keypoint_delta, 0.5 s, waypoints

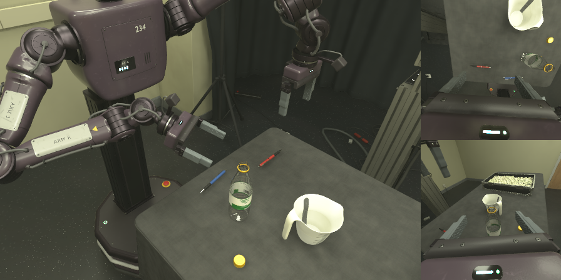R 13 497 590, 89 34 -30, -32 0 -95, 110. L 243 432 711, 0 100 0, -72 0 -69, 110. Camera 743, 0 62 78, 100 -1 0

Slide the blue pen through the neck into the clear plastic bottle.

R501594500 L500594500
